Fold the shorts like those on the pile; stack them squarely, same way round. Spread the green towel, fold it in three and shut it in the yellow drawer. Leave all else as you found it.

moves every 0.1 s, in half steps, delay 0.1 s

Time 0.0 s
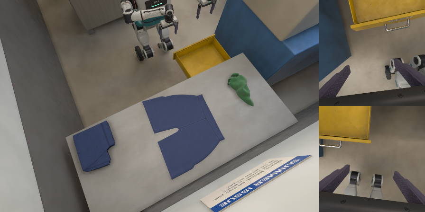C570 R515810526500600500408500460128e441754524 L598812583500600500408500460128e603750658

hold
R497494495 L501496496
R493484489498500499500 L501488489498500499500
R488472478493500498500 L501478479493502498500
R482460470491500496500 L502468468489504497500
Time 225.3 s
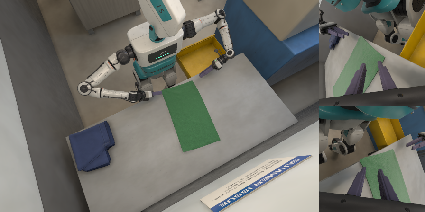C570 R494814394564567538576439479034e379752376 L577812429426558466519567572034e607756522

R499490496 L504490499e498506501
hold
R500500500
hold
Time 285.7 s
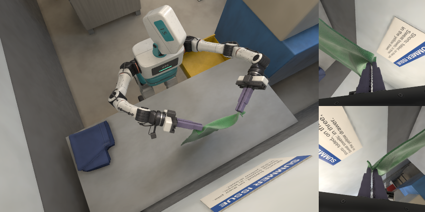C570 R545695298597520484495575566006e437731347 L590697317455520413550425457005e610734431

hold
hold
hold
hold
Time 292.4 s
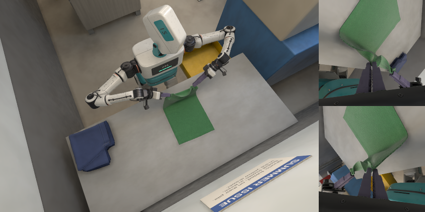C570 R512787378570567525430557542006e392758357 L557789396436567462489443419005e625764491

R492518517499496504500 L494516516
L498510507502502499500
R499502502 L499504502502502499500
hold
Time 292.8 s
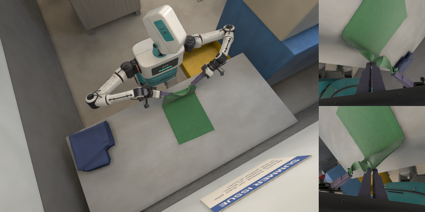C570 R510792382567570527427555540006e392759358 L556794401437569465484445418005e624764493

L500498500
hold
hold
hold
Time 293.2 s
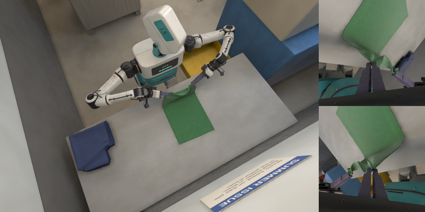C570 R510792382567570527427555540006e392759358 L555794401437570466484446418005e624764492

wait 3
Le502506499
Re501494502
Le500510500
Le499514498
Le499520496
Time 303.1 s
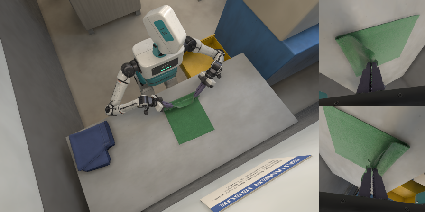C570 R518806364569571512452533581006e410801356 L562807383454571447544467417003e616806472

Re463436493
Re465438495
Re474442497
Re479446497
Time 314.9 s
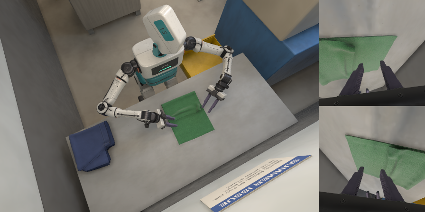C570 R523809333571571501475524594048e404777350 L580809356461571441565476428049e625787464

hold
R504504493502502501500 L502502491501498502500
R508506485504506501500 L506506482503496503500
R514508475506508500500 L509510471503494505500
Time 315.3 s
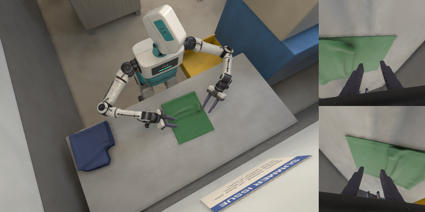C570 R524810332570571501476523594048e405777349 L580809355461571441566477428049e625787463

R518512468508512500500 L510512462504492507500
R523516461510514499500 L512514453505490509500
R523518456510516499500 L515516448506490509500
R525518454512516499500 L517518446506488509500
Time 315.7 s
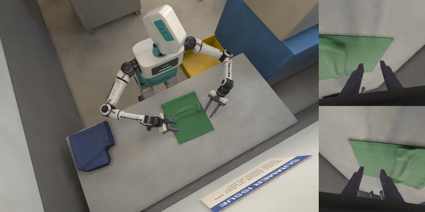C570 R528813324571571499484517597048e409779347 L583812346460571442571484432049e623789456

R525518454512516499500e532502487 L515518446505488511500
R523524456513518501500 L516524450505488511500
R520530457513520501500 L517532454506486509500
R516538458512520499500 L518538458506486509500
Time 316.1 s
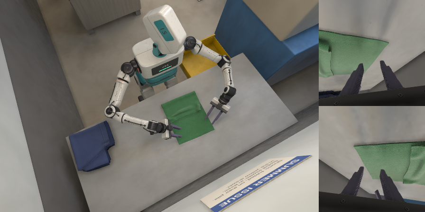C570 R534817315570571497497507600048e416780345 L586817335460571442578493438049e620792446

R514540461510518499500 L515540463506486509500
R510542475506510498500 L512542476504492507500
R507540486502504499500 L507540486501496502500
R502532491500502500500 L504532493
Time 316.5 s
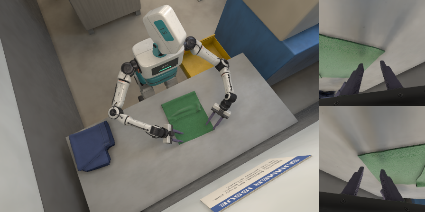C570 R536827308570571495507500600048e421784344 L589826328460571442582500443049e616795441

R501522496 L501524496
R499512498 L501512498500500500500
R500504500 L500504500
hold
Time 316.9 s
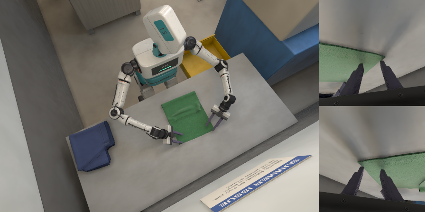C570 R536831307570571495508500600048e422786344 L589831327460571442583500444049e615797440

hold
R500500500
R500502500 L500502500
R500504500 L500506500
R500504500
R500504500 L500504500
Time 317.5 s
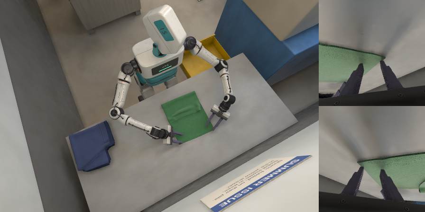C570 R536831307570571494508500600048e422786345 L589831327460571442583500444049e615797440

L500504500
R500504500 L500504500
L500504500
R500504500 L500504500
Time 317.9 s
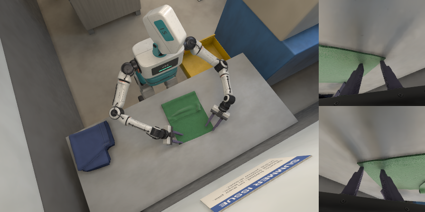C570 R536832307570571495508500600048e422786345 L589832327460571442583500444049e615797440

L500504500
R500504500 L500504500500500500497
L500504500500500500509
R500504500
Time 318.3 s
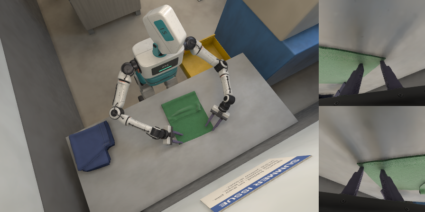C570 R536833307570571495508500600048e422787345 L589833327460571441583500444049e615798441

R500504500
R500504500 L500504500
R500504500
R500506500 L500504500
L500506500
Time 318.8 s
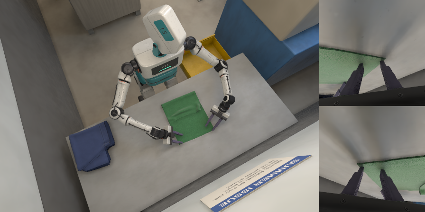C570 R536833307570571494508500600048e422787345 L589833327460570441583500444048e615798441

hold
R500506500
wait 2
R501506502501500502494 L500506500502500499494
L499506502
R501508504500500500490 L497506503500500500490
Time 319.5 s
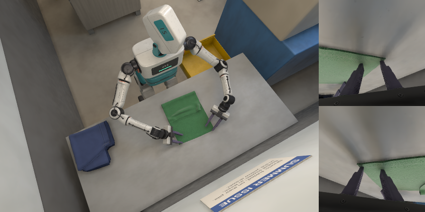C570 R536833307570571494508500600048e422787345 L589833327460570441583500444048e615798441

R502506506 L495504503
R499506504502500501494 L497506503502500499494
R500508506 L497506503
R500508506501500502495 L497506503502500499495
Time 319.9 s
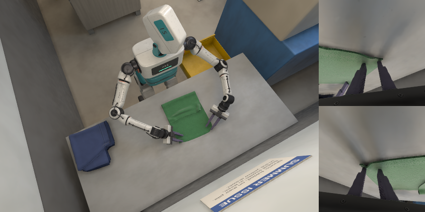C570 R537833308571570494508500600032e422787345 L589833328460570441583500444032e615798441

L495506503
R497508505501500502495 L495508503500500500495
R498508507
R500508506501500502495 L497508505502500499495
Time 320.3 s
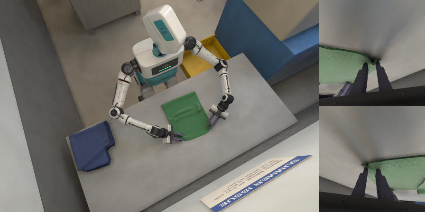C570 R537833309571570494508500600022e421787345 L588833328460570441583499444022e615798442

R500508506 L495508505
R500508506502500501495 L497508505502500499495
R500508506 L497508505
R498508507501500502494 L495508503502500501494
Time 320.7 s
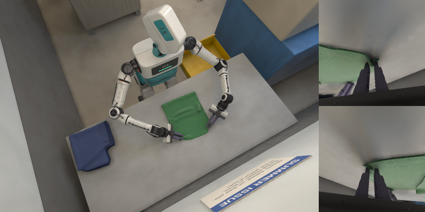C570 R537833310571570494508500600013e421788345 L587833329461570440583499444013e615799443

R498510507501498502494 L495508505502500501494
R500510506 L495508505
L497508503
R499508504
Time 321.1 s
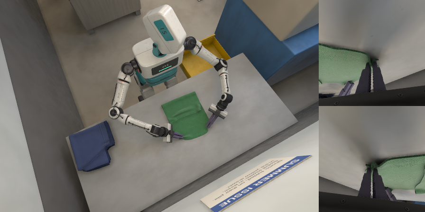C570 R537833311571570494508501600005e420788345 L586833329460570440583500444006e615799443

R499508504 L499508502
hold
hold
hold
R499502502499496502500 L499502502501504496500
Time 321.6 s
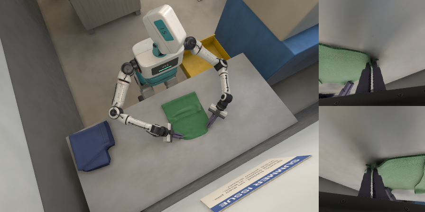C570 R537833311571570494508500600005e420788345 L586833329460570440583500444006e615799444

R499494502495492503500 L497494505500510494500
R499482504490488503500 L498482507497514490500
R499470504488482501500 L498470507493518488500
R497462505484478502500 L496462507490522486490
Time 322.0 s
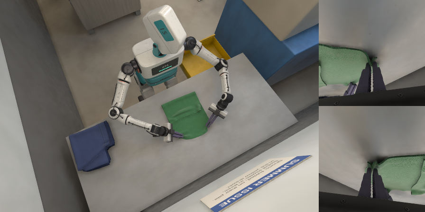C570 R537831312570571496500506600005e420787345 L585830331460571442578494438006e616798443

R497460505482476503500 L494458508490526486500
R496462507482476501500 L495462512490526484500
R495470512482476501500 L495470514488526485500
R493476514481474499500 L493476514488526487500
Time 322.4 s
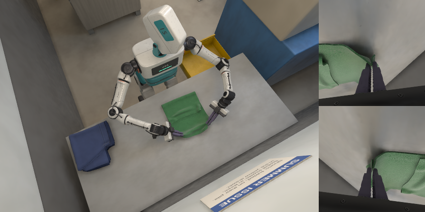C570 R536823313570571499483519597005e420784344 L584822333457571444564480426005e617794442

R494480516481474499500 L494480516488528487500
R492484517483474498500 L494482516486528487500
R492482517483474498500 L494484516486526487500
R492484517483476498500 L494484518487526489500
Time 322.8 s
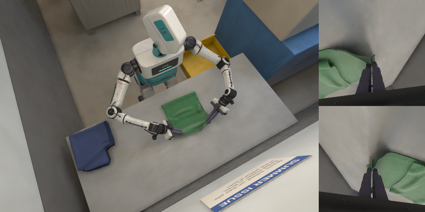C570 R535818316571571502467531589005e419783345 L583818336454571446548469418005e618793444

R492484515481476497500 L494484518486528487500
R492484517481474499500 L494484516488528487500
R492482517483474498500 L494482516488526487500
R494482516483474498500 L494482518486526487500
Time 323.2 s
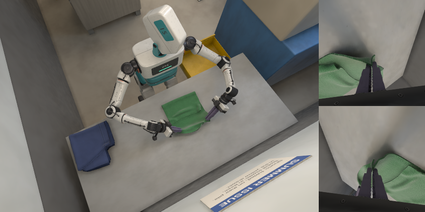C570 R533814320571570506450545574005e417782345 L582814340450570450524455414005e619792445

R492484517483476498500 L494482518486528487500
R492482515481476499500 L494484516488528487500
R492484515481474499500 L492484517488526487500
R492486517482474496500e492490500 L493486519485526490500
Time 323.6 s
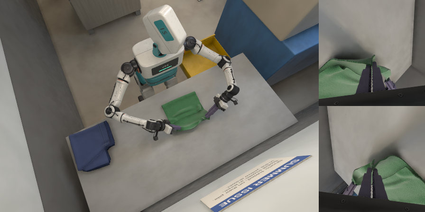C570 R531811323571570509439553559005e416781345 L580811343447570453505447416005e619791445

R491490519484476494500e486494504 L496490522485528492500
R489492520484476494500 L494494522485528492500
R489496522484476494500 L493494520485528492500
R489494520484476494500 L494494522483528492500
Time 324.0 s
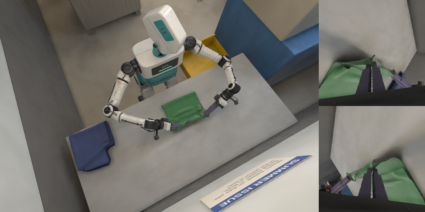C570 R529808328571569514432563536005e414780346 L579808348442569456481437425005e620791447

R489494520484474496500 L496494522483526492500
R489494522484474496500 L494494522485526492500
R491494521484476494500 L494494522485528492500
R489496520484476494500 L494494522483528492500
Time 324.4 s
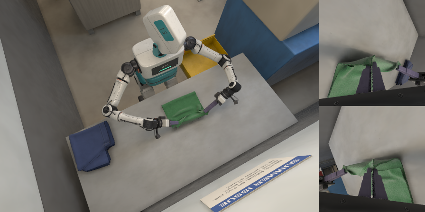C570 R526807332571568519430569515005e412781347 L577807353438568460463430438005e620791448

R489496520484476494500 L494496522483528492500
R489494520484476494500 L494494522485528492500
R489494520484476494500 L494494522485528492500e503494503
R489494520484474494500 L496494522483528492500
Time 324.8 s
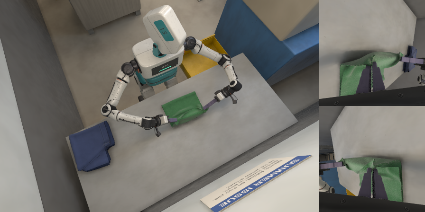C570 R524806337570567523432573493005e410782348 L576806358434567466448427456005e620792449

R489496520484474494500 L496496522483526492500
R489498520484476494500 L495500520484526494500
R489502520483474492500 L495502520484528494500
R490504517485474492500 L495504520484528494500
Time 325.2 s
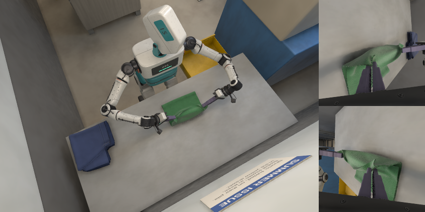C570 R522805341569567528438574474005e409782348 L575805362432567470438426475005e621792450

R490506515485474492500 L495506520482526496500
R490508517485474492500 L495508520482526496500
R490508517485474490500 L495506520482528496500
R490506517485472490500 L495506520482528496500
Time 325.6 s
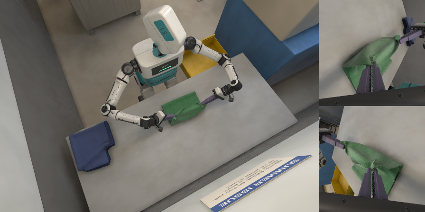C570 R519807345567565534453574452005e408784349 L573806367428565476433426501005e620793451

R490508517485472492500 L495508520482526496500
R490508517485474492500 L495508520482526494500
R490508517485474490500 L495506520482528494500
R488506518485474490500 L494506518482528496500
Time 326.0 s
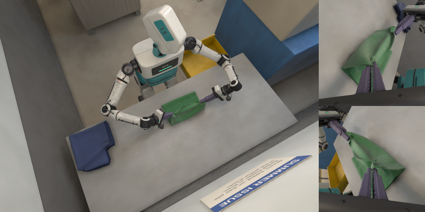C570 R518808348565565540468571438005e408786350 L572808371426565481433429521005e620795452

R490506517485474492500e496500501 L497508519482526496500
R488508518483474492500 L497508519482526496500
R488508516483472490500 L497508519482528496500
R491510513487474489500 L496510516482528496500
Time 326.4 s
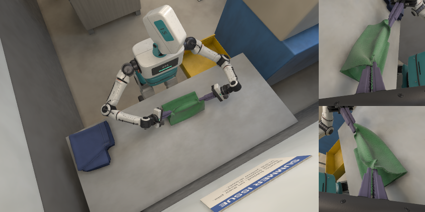C570 R515810353561565545489563423004e408787350 L571810375425565489438437547005e619796452

R494512510488474487495 L495514512481526499500
R497514511486474487500 L496514509482526501500
R497514511486474487500 L497514511482526501500
R494516510486474487500 L497514511479526499500
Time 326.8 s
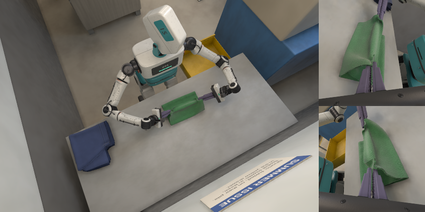C570 R514812355558564550508556418004e409789351 L570812378423564494448444564004e618798451

R494514510488474485500 L496514509479526499500e499504502
R496514509488476485500 L497514511482526501500e503496503
R496514509486476487500 L497514511482526501500e505492505
R494514510486474487500 L496514509480526501500e502496501
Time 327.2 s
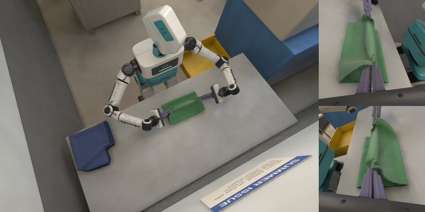C570 R513815357555563555530546417002e410792351 L569815380423563500462454581004e618799450

R494514510486474485500 L498514509480526501500
R494514510486474485500 L497514511481526499500e499498498
R494516510486474487500 L497516511481526499500e504490501
R494518510488474485500 L498518509480524501500
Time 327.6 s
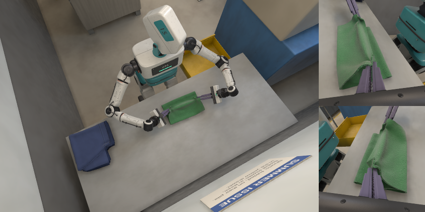C570 R512819359550563559553531421002e412795351 L568819382423563506482469593004e618799450

R496522509488476485500 L496520509480524503500
R496522509488476485500 L494522510478526504500
R496522509488476485500 L496524509478524502500e499504502
R498520507488478485500 L498522507482522501500e505492505
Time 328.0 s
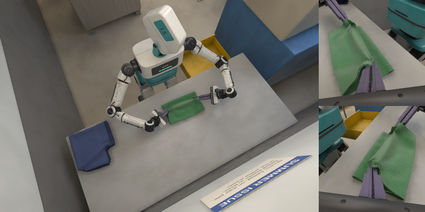C570 R511824362546563562570517431002e414797352 L567823384423563511501484599004e617799450

R498518507488482487500 L498516507484518502500e505492503
R497516505491486490500 L497512505488514501500
R499510504496490493500 L497510505492510500500
R501504502497494497500 L499506502494506502500
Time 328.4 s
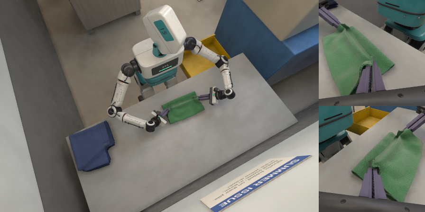C570 R511827363545563563579506439002e414800352 L567827386424563513512494599004e618799451

hold
hold
hold
Re493486496
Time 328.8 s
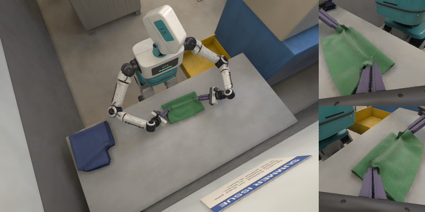C570 R511828363544564563580504440002e415800352 L567827386424563513514497599004e618799451

Re487468489
Re486460487
Re486456487
Re488454487
